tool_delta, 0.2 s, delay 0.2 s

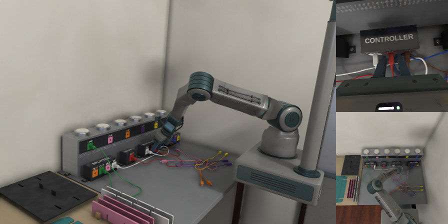R -30 532 1433, -43 86 27, 56 1 83, 26. Camera 573, 2 22 98, 100 -8 0

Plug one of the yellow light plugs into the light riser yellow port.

R500501498500500500504
